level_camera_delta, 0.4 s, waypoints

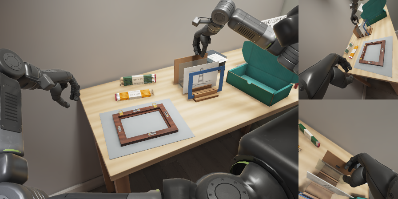R 220 438 931, 2 100 -6, -36 6 93, 17, tips 15 31 125, 24 63 125, 6 63 125, -10 41 66, -21 39 59. L -251 401 542, 8 98 16, -44 18 -88, 17, tips 15 -31 124, 23 -63 125, 6 -62 125, -10 -40 66, -22 -39 60. Base. Camera 608, -1 60 80, 100 2 0

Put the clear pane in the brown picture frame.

R504532498500501500499t500501499i500499500m501501500r500499500l500500500 L501498499500500500499t500500500i500500500m500501500r500500500l501500500 B500500500
